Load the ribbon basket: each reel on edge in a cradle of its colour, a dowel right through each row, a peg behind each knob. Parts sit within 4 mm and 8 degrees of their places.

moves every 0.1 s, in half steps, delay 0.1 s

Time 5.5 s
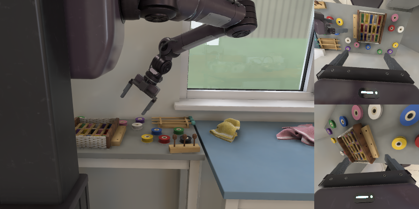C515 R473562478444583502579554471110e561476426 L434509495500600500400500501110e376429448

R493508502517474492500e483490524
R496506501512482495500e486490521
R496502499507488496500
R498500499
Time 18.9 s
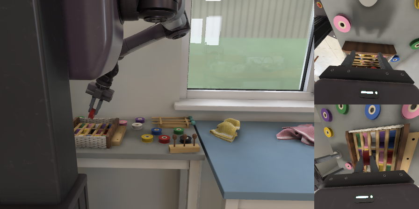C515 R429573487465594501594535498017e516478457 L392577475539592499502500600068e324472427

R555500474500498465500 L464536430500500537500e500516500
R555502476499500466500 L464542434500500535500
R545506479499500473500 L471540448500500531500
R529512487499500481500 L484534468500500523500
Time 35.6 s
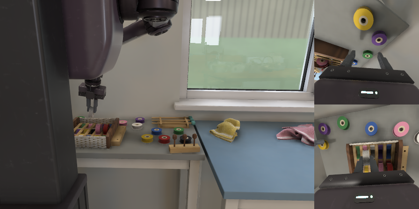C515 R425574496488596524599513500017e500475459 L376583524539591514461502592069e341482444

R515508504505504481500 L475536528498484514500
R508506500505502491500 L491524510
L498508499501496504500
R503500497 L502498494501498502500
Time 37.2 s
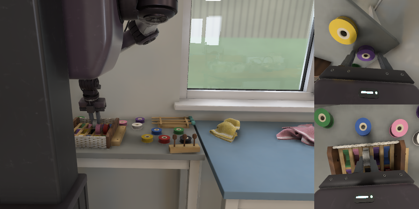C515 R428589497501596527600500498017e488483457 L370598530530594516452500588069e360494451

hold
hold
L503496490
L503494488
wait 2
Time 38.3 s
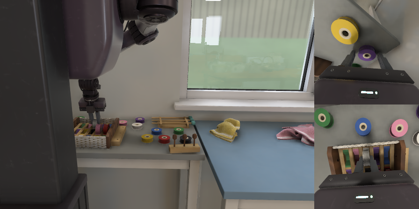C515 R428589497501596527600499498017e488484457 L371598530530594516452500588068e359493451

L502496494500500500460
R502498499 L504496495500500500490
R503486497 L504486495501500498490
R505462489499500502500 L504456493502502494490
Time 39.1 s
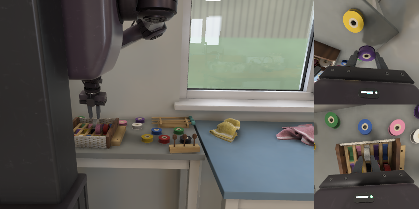C515 R428581495492597525600509499023e495479459 L373582528542589516456504590051e347485448

R503476497489496532500 L579448454502510469500
R505478497489496532500 L587472443504510470500
R505478497491496533500 L589486442504510470500
R505476497491496533500 L589492442502510469500
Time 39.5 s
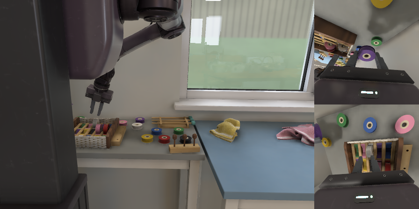C515 R429576494467593516594533500023e512478458 L390573517562577514464511593051e336483439

R507476498489494532500 L591494442503510468500
R508476500489494532500 L591494442505510468500
R509476498489496532500 L589494442504510470500e498530485
R507474498491496533500 L590496440504510470500e505532491
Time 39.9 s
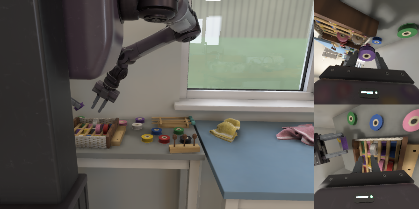C515 R430571495445583508583555500023e526481453 L410571505579560511475516595051e332489433

R509478498492496529500 L579500447504508472500
R508482500494498521500 L554508463502506480500
R504490499496498513500 L531510478501504488500
L513506491
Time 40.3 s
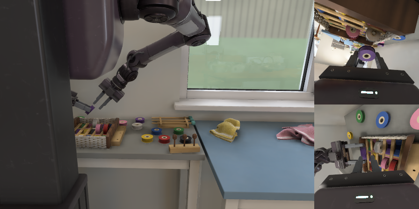C515 R431567495430571502571570498023e533484449 L425573495589544506484518597051e333496431

hold
L499500498500500500500
hold
hold
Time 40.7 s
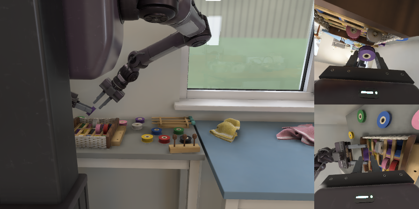C515 R431566495429570502570571499023e534485449 L425573495590543506484518597051e334498431

hold
L502500501
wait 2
L501498498
hold
R501498498500500500514
R490510497
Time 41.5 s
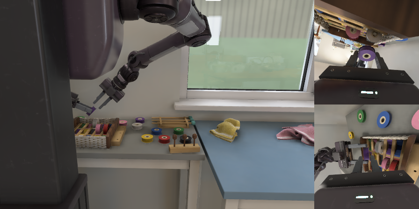C515 R431567495429571502571571499023e534485449 L425573495590543506484518597051e334498431

R476524497
R472530496
R478522498
R488512499
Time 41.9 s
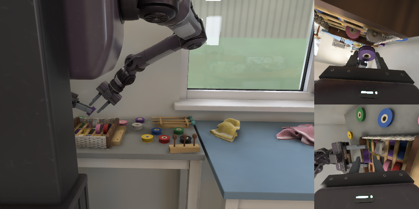C515 R427571495429571502571571498037e530488450 L425573495590543506484518597051e334498431

R497504497
hold
hold
R502498499500502500462
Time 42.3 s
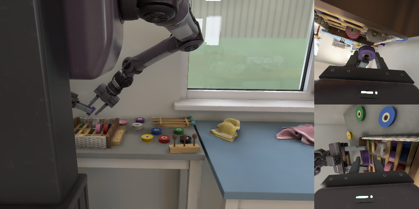C515 R425573495429571502571571498037e528489451 L425573495590543506484518597051e334498431

hold
hold
hold
hold
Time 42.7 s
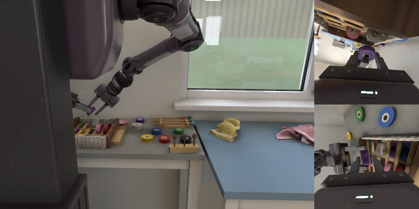C515 R425573495429571502571571498032e528489451 L425573495590543506484518597051e334498431

hold
hold
hold
L501498498500500500517
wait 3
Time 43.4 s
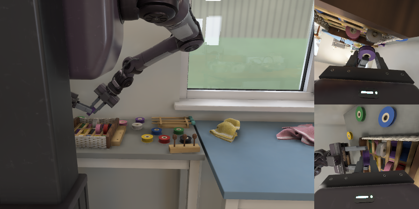C515 R425573495429571502571571498017e528489451 L425574495590543506484519597051e334498431

hold
hold
R501498498501500498500 L497494497
R504498499500500492500 L480478498501502504500
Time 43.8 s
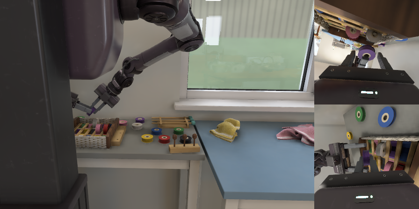C515 R425573495429571502571571498017e528489450 L425573495590543506484519597068e334498431

R509498498502500486500 L460470501501502511500
R509498498503502482500 L445480505502504521500
R511500499504502478500 L438498507502508532500
R514498502505502476500 L436508513503510534500
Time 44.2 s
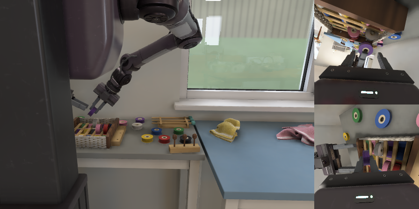C515 R426573495436577504577564498017e526486452 L417569496586551505484516597068e330492430

R514498502505502476500e470470517 L437516516503508534500
R513500499504500478500 L437520516503508534500e515468529
R515500500502500478500 L438520514501508534500
R516498500503502476500 L437520516500508535500
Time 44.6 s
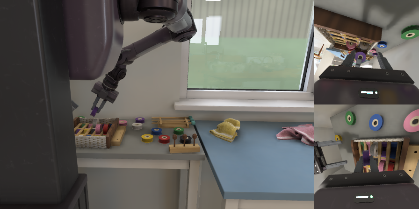C515 R429573496451587507587549499017e521480455 L402573499570571501488510599068e331484434

R515498500505502476500 L437522516502508536500
R513498499504500478500 L437520516503508534500
R514498502504502478500 L436520515503508534500
R514500502505502476500 L436520515503508534500
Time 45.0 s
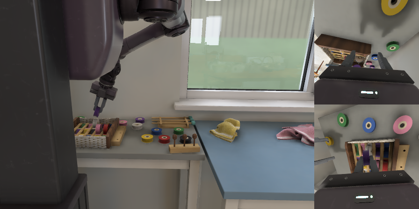C515 R432573496467594509594533499017e515476457 L388578504550587499491506599068e335479439

R515500500502502478500 L437520516503508534500
R515500500502502478500 L437522516502508536500
R515502500505500476500 L440524514502508536500
R513504499505500476500 L442530513503508534500e543500531
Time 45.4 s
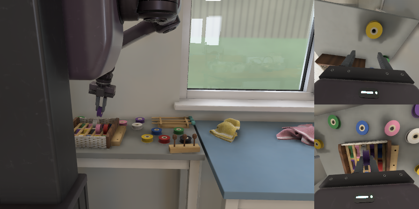C515 R434574497484598511599516498017e506473459 L373583508525597499497502600068e341477445

R511504499503502480500 L449532513502508532500
R507506498502502486500 L469526508502506523500
R507508498502500492500 L487520501502504515500
hold
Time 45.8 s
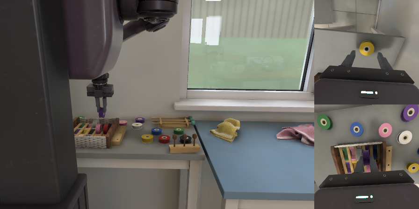C515 R436575497499599514600501497017e497472459 L362590511503600499502501600068e348477450

R503498497500500500500 L501500496
hold
R501498498
hold
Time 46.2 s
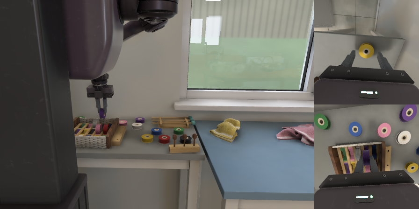C515 R437576497500599514600500498017e496472459 L362591511500600500503500600068e349478450

hold
hold
L504498495
hold
hold
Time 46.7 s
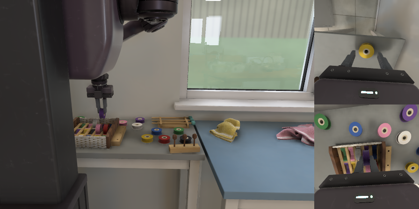C515 R437576497500599514600500498017e496472459 L362591511500600500503500600068e349478450

R502522499 L501508498
R502546499 L501518496
R501556496 L501524496
R501550496 L501526498
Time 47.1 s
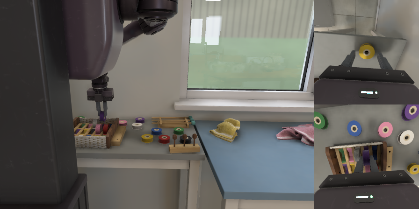C515 R437581497500599514600500497017e495476459 L362594511500600500503500600068e350480450

R503534497 L503520497
R503518497 L503512497
hold
R501502498
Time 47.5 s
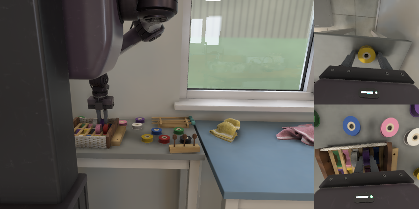C515 R437589497500599514600500497017e493481458 L362599511500600500503500600068e352483451

hold
hold
R502500499500500500510 L501498498500500500460
R502500499500500500507 L501498498500500500460
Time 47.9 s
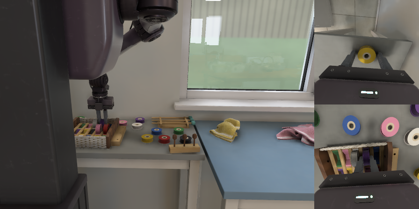C515 R437589497500599514600500498017e493481458 L362599511500600500503500600068e352483451

L503498497499500502460
L503498497499500502460
L501498496500500500460
L501498496502500501490
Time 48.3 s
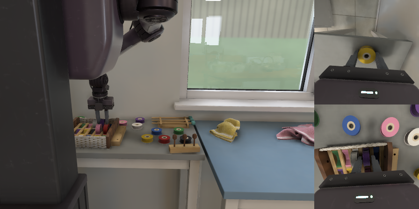C515 R437590497501599514600500498025e493481458 L362599511500600500503500600051e353483451

R501494496 L503494497501498498490
R500468494499500502500 L512474493500500494490
R496446491500500506500 L524452488501500488500
R488448490497500518500 L547448482500500477500
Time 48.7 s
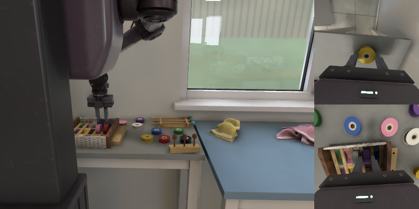C515 R436585497499599513600501498024e494479458 L364595511503600500503500600051e351482450

R479464492495498532500 L567456477498500468500
R476470495494498538500 L578464474499500466500
R474474497494498538500e555506495 L582468475500500465500
R469474498496498538500e550510493 L582470473500500465500
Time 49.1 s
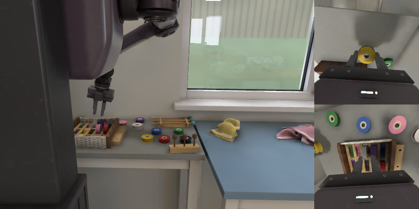C515 R431577496476597510597524498024e506477458 L378586506526597500503500600051e342478445

R466472497496496538500e541516493 L580472473500500465500
R468472495494496538500 L578472472498500464500
R468474495494498538500 L580470473498500462500
R470476496494498538500 L580470475500500465500
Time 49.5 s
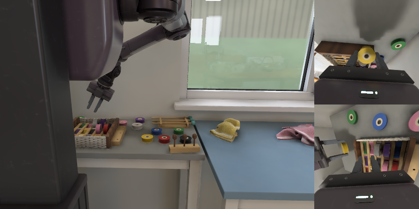C515 R424571495450586506586550499024e517479456 L396580500551586498503500600051e336480440

R470474496494498536500 L577470476501500467500
R478480498496498528500 L560476479501500473500
R486486498499498518500 L539484486499500481500
R493494496500500508500 L519492493
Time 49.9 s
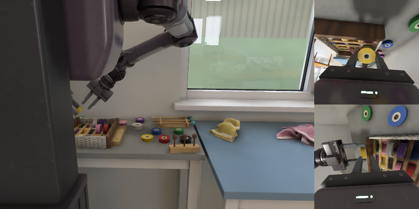C515 R418567495431572502572569498024e523485454 L410575495569572498503500600051e333485436

R499496498
R502498499
hold
hold
hold
